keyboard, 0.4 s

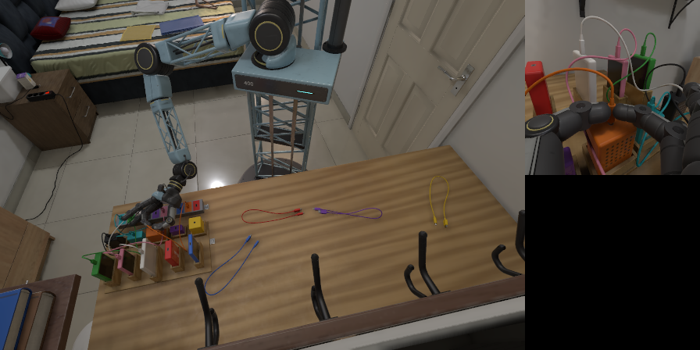R -479 904 408, -35 8 -93, -94 -1 35, 2, tips 0 -14 159, 30 102 173, 0 11 161, -30 101 174. Camera 1016, -3 81 58, 100 4 0

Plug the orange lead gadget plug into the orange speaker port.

> a3 s5 i11 l4 z17 thumb 0 -11 4 index 0 11 -10 middle 0 15 6 ring 0 19 -16
